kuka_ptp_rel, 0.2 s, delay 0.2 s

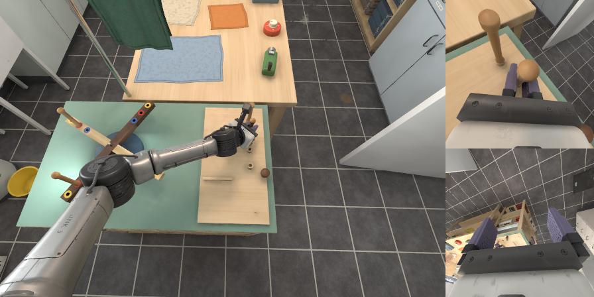R joints 125 24 61 122 -115 -84 129, 38 -607 479, 7 -12 -99, -97 20 -10, 94. L joints 53 11 -86 73 13 -28 -128, 607 -91 65, 63 -56 -54, -67 -74 0, 13. Torso joints 753. Base. Head 2 66. Camera 219 2 739, 41 1 -91, 3 -100 0

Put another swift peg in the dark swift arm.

L: PTP_REL {A1 0.23, A2 1.45, A3 1.72, A4 3.16, A5 1.63, A6 -2.46, A7 -1.88}
L: GRIP(0.0)
